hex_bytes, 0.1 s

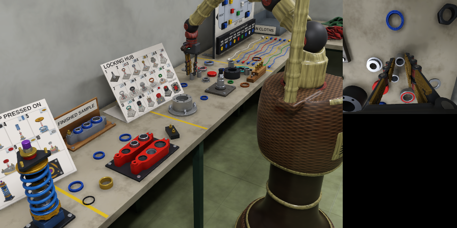R 88 749 1895, -1 100 -1, -81 0 58, 26. Base. Camera 799, -2 48 88, 100 5 0

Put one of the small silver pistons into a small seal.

8008047C9800800800DC1800800800
